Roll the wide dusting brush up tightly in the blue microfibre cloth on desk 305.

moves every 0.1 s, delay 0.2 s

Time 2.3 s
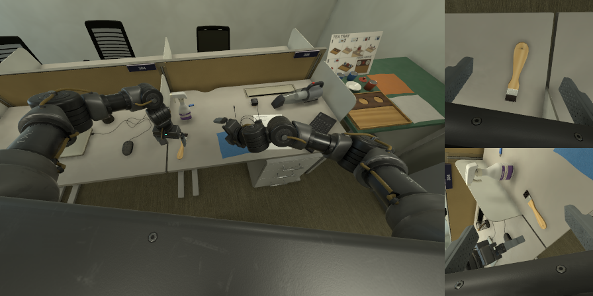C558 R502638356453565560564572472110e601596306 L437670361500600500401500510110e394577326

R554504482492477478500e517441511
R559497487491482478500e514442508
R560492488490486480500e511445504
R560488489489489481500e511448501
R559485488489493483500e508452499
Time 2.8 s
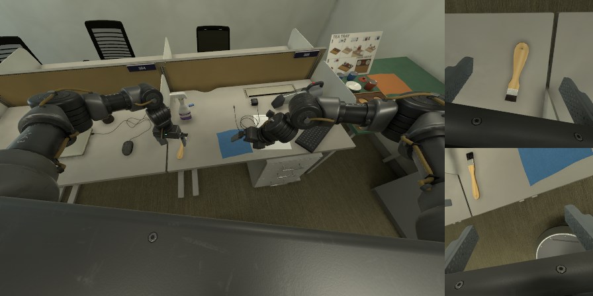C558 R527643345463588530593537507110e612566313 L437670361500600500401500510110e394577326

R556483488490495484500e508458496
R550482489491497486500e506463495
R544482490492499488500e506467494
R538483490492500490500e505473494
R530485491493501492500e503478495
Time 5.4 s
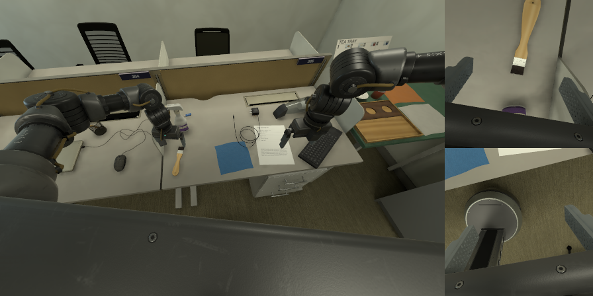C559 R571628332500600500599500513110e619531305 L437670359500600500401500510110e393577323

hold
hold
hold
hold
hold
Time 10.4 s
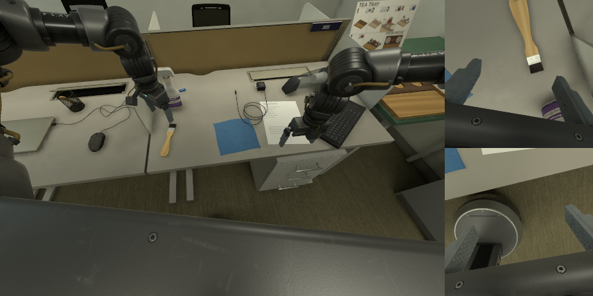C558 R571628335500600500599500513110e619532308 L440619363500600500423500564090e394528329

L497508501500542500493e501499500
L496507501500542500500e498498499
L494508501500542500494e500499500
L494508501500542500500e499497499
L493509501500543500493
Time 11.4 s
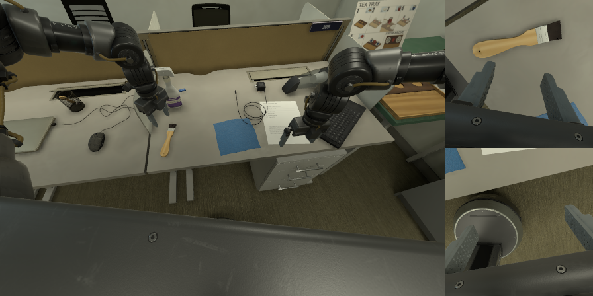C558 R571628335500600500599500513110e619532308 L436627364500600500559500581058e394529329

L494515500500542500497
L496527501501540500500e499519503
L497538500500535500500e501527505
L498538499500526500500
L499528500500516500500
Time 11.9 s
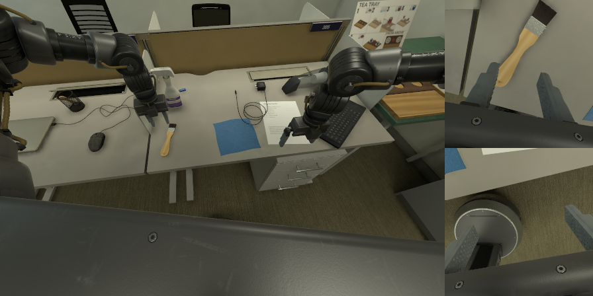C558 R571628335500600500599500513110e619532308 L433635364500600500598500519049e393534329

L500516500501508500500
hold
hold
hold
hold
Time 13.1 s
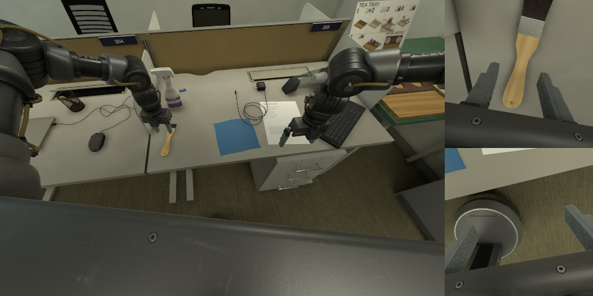C558 R571628335500600500599500513110e619532308 L432647364500600500600500492049e394542331

L501507498500500500497
L502514496
L503521495500500500497
L503524495e500524501
L502524495
L500520497
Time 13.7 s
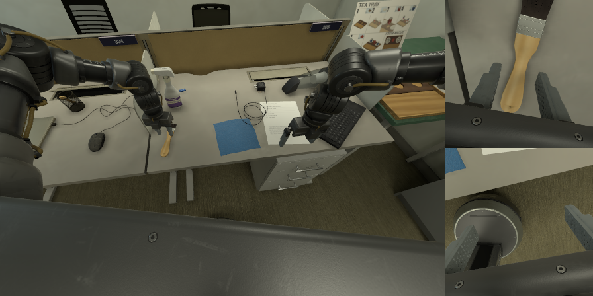C558 R571628335500600500599500513110e619532308 L433652363500600500600500492045e395546332

L500515499
L500512499
hold
L500505500500500500460
L500505500499500500460
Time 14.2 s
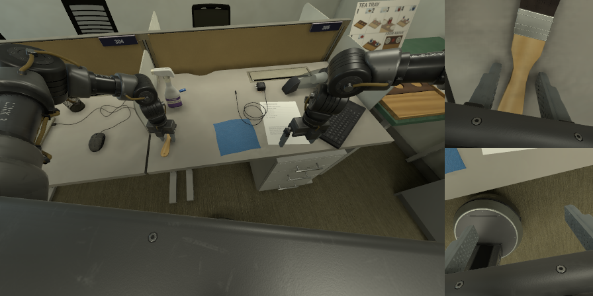C558 R571629335500600500599500513110e619532308 L434661362500600500600500492044e396554332

L500505500500500500460
L499505500500500500471
hold
hold
hold
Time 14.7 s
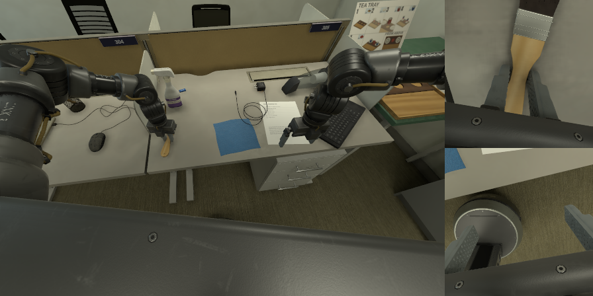C558 R571629335500600500599500513110e619533309 L434661362500600500600500492024e395554332

hold
L500494500
L501482500
L509465501500499500500
L520456500500498500500
L537463500500497500500
L550477500500495500500
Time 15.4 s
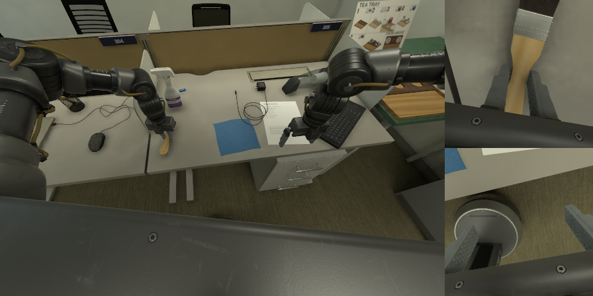C558 R571629335500600500599500513110e619532308 L435655362500600500600500493024e395550331

L556489501499494501500e546495516
L558494502499494500500e548496515
L559496501500495500500e551502512
L559497500501495500500e548504510
L558498500501494500500e552506506
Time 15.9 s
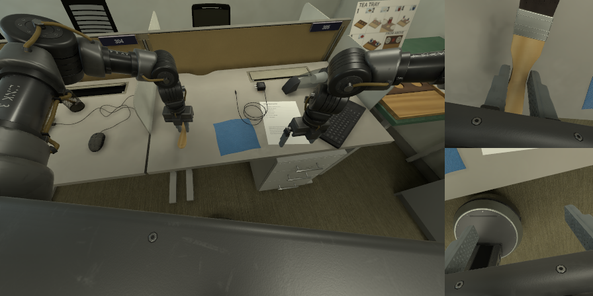C558 R571629335500600500599500513110e619532308 L459643362500600500600500501024e412544337

L559499502500494499500e552505504
L558502501500494500500e555506501
L558501501500494500500
L558502500500495500500
L556502501501495499500
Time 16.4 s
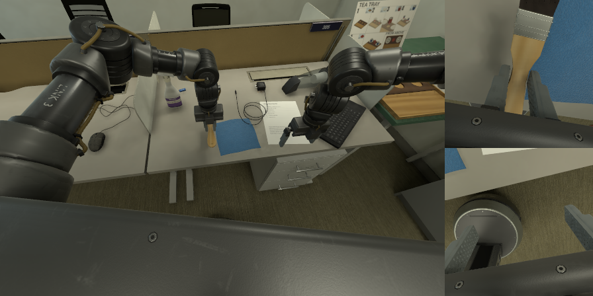C558 R571628335500600500599500513110e619532308 L489642363500600500599500511024e439546340

L546502501501496499500
L532502500500497500500
L516501500500498500500
hold
hold
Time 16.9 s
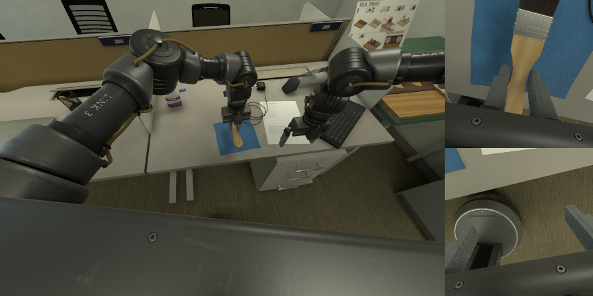C558 R571628335500600500599500513110e618532308 L514643363500600500598500519024e465550335

hold
hold
L500507500
L500514500
L500523500
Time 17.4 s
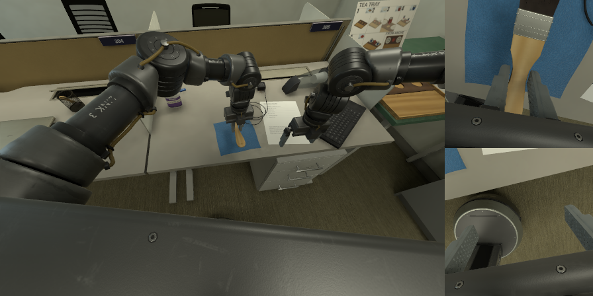C558 R571628335500600500599500513110e619532308 L516643363500600500598500520024e467551335

L500528501
L500529501
L501523500501501500500
L500518500
L500514500
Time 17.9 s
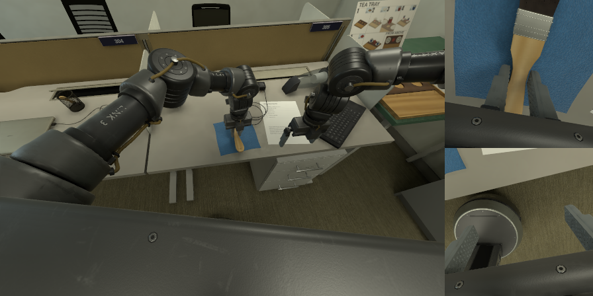C558 R571628335500600500599500513110e619532308 L516655363500600500598500520024e469559333

L500507500
L500502500500500500540
L500500500500500500540
L500499500500500500540
L500499499500500500540
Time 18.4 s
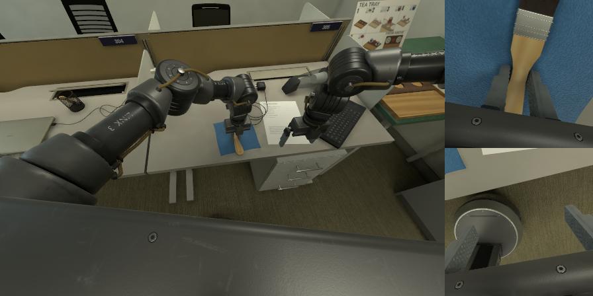C558 R571628335500600500599500513110e619532308 L516661363500600500598500519024e471563332

L499500500500500500536
L499501500
L500502499
L501502493500501500500
L502502487500502500500
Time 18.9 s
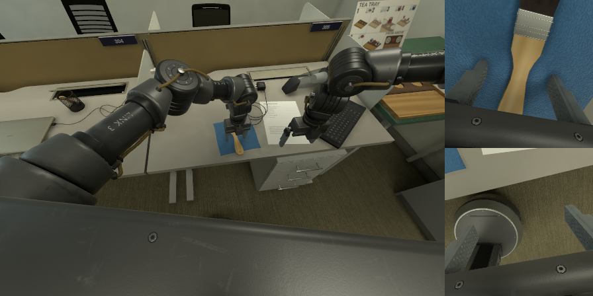C558 R571628335500600500599500513110e619532308 L516661363500600500598500519077e471563332

L502502482500503500500
L502502480499503500500
L502502480499503500500
L502502483499503500500
L502502489
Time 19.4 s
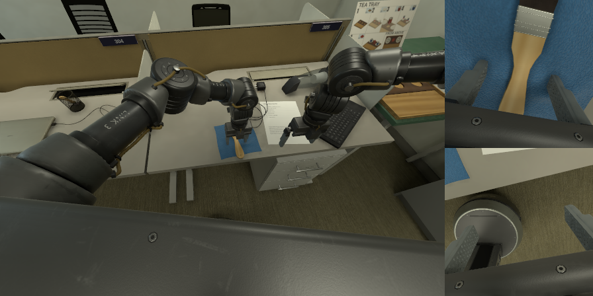C558 R571628335500600500599500513110e619532308 L517661357500600501599500516077e468563333

L501500495
L500493499
L498482501500500500500
L490468501
R498500500500500500494 L479459499e472467511
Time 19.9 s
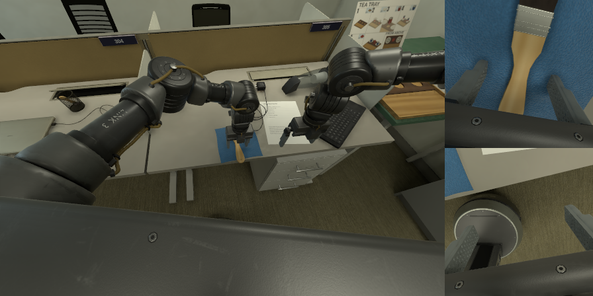C558 R571628335500600500599500513110e619532308 L517660352500600500599500513077e467562334

R490502504 L463462494e457468514
R479506510500500500484 L450470490500500500503e445473512
R464511519 L443476488
R451515525500500500486 L440478488499500500507
R443519528 L438482487
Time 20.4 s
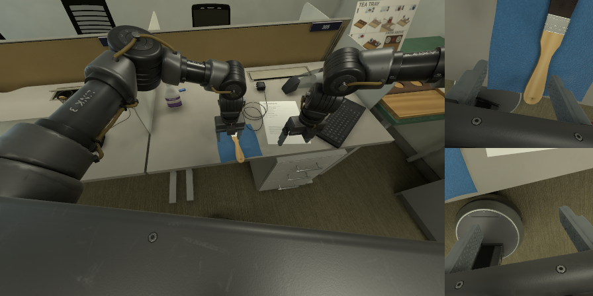C558 R567629337499600500599501513092e615533311 L504643351500600501599500513077e449548339

R442518528500500500488 L439485488499500500508
R441520525 L438488488
R442520519501500500492 L437490488499500500508
R443522511 L437492487e441490482
R446522503501500500497 L438492488500500501507
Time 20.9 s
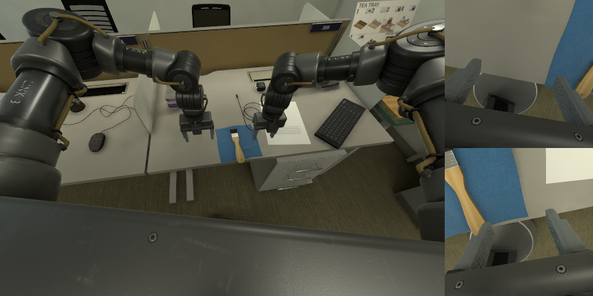C558 R540639350500600499599500513066e587542324 L473634345500600501599499513092e418542338

R457519498 L441492488
R471513497e471509501 L445493489500500501503
R485507498 L458495491499500500500
L473496495
L487498498
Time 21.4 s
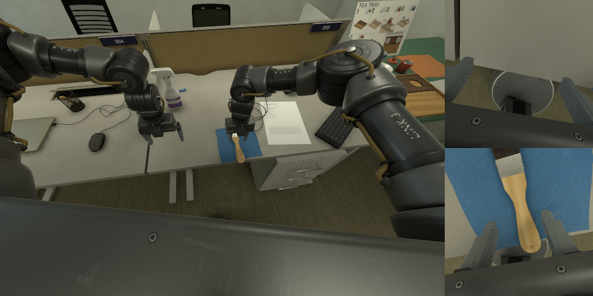C558 R516649352500600499599500513055e564551327 L442630339500600501599500513110e388537327

hold
L500500500
hold
hold
R493504502500500500495
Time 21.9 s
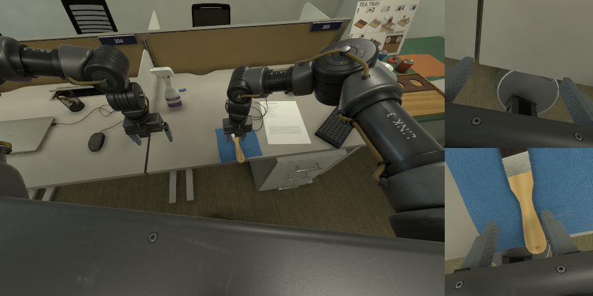C558 R514649352500600500599500513055e562550327 L434628338500600500599500513110e380537322

R484508505500500500487
R473513507500499500500
R468516508500498500487
R472518507
R481517505
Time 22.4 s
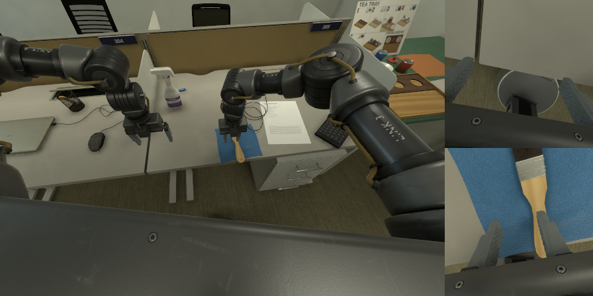C558 R508652354500600500599500514042e555553327 L434628338500600500599500513110e380537322

R491516503
R497513501
R500508500
hold
hold
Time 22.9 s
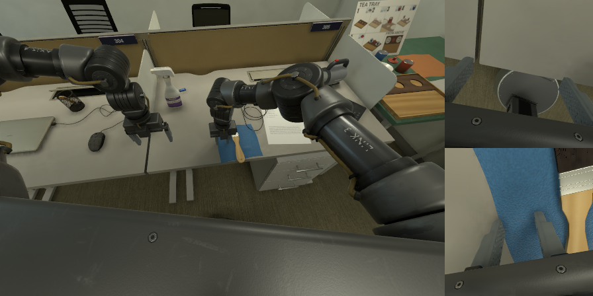C558 R500660356500600500599500515039e543561324 L435628338500600500599500513110e381537322

hold
R500502500500500500490
R500502500500500500490
R501502500500500500490
R501502499500500500490 L500500500
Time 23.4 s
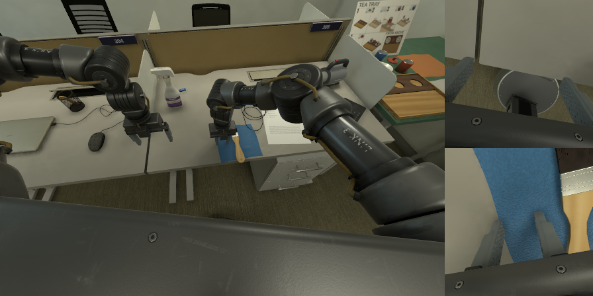C558 R500660357500600500599500515038e543561324 L435629338500600500599500513110e381537323

R501502499500500499490
R501502500500500499490
R501502500499500500490
R501502500499500500493
R501502500500500500495
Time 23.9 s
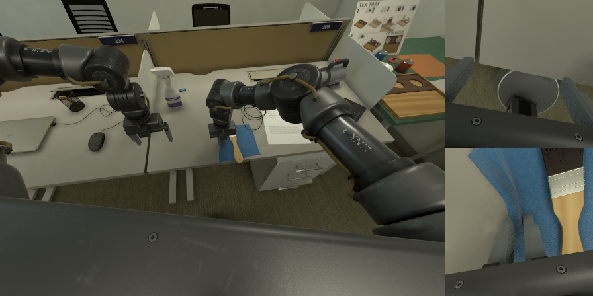C558 R500660357500600500599500515009e542561324 L435629338500600500599500513110e381537323

hold
hold
hold
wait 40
R503494499499500502500
R506486499499500505500
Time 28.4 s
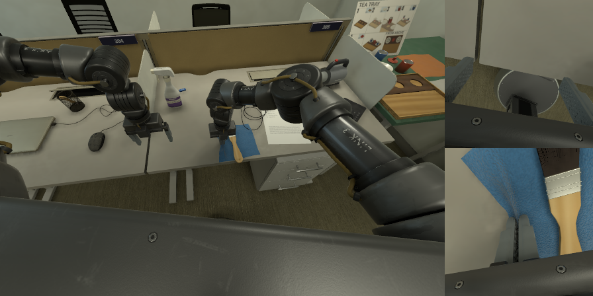C558 R500660357500600500599500515002e543561324 L435628338500600500599500513110e381537323

R511479501498500509500
R515477502497500512500
R520480503497500515500
R523485504496500518500
R524494504495500521500
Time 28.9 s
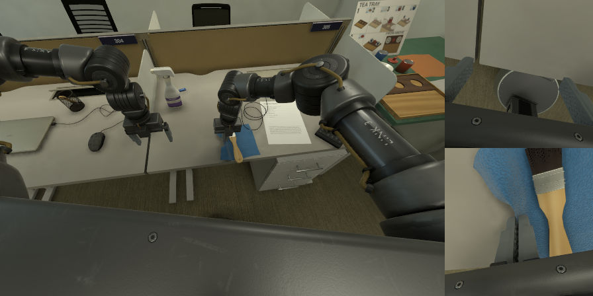C558 R503653357489599498598511515002e556557326 L435629338500600500599500513110e381537322

R524502505495500523500
R521509504495500524500
R518512504496500523500
R513513502496500519500
R509512502497500514516
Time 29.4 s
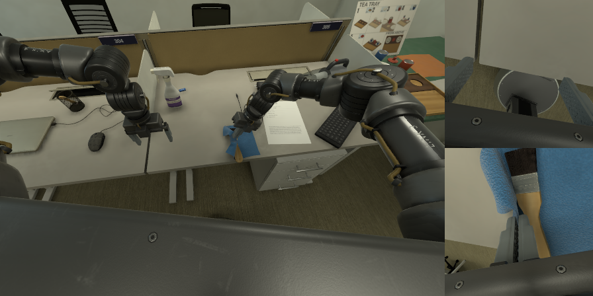C558 R515651359454588491588547513002e586563324 L434628338500600500599500513110e380537322

R504507501
hold
hold
hold
hold
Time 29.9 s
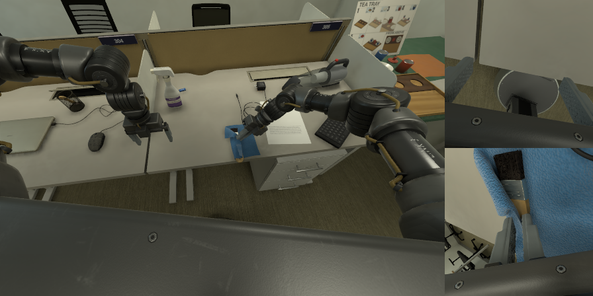C558 R519656359437577487576564511017e593571320 L435629337500600500599500513110e381537322

hold
R501496500501500495500
R501492500502501488500
R499487500502506479500
R498486500501514474497e476468513
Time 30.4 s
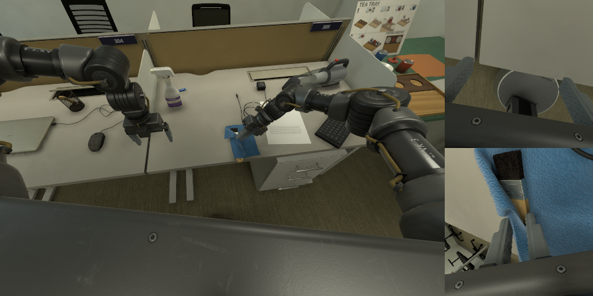C558 R519655359439578488578562511018e593570320 L434629337500600500599500513110e380537322

R493490499496530476500
R489496498493544482500
R486499497492552486496
R486499497492553487497
R486499496491553487500
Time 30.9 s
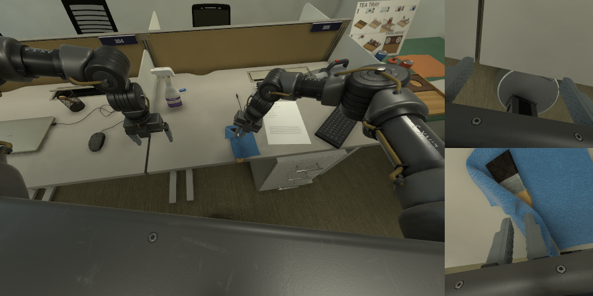C558 R517651359470595500592529475015e584561325 L435629338500600500599500513110e381537323

R486500495492552487500e454502502
R487502494493547488500e451494502
R489507495494538490500e455491499
R493515497496524494500e467500498
R496520498498511498521
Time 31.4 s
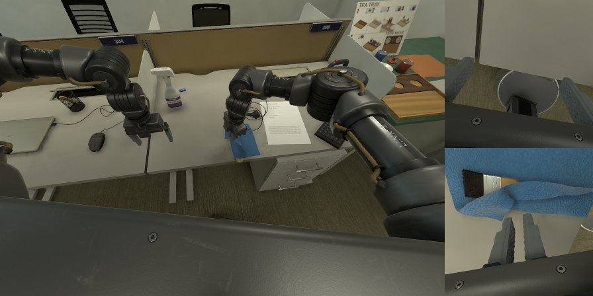C558 R510651357494600503539505408012e563562326 L435629338500600500599500513110e381537322

R500515500
R503506501500500500540
R505501501501500500540
R506500500501500500540
R508500501500500500533
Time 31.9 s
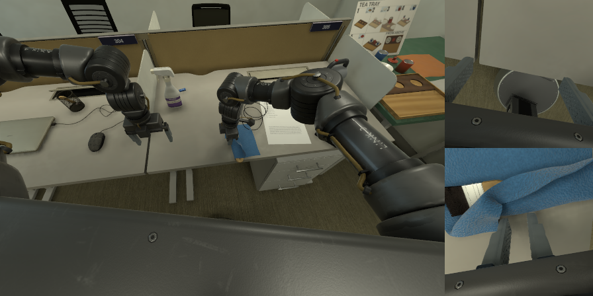C558 R508657356500600499517499402029e554564325 L435629337500600500599500513110e381537322

R510499502500500500540
R513500503500500500527
R514500502500500500523
R517500503
R521500504
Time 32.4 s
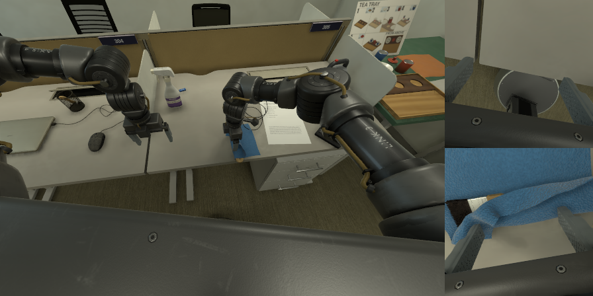C558 R513657357500600500517500401099e558564326 L435629338500600500599500513110e381537322

R524501504
R527501505500500500489
R526494505
R523485504500500500478
R516480502
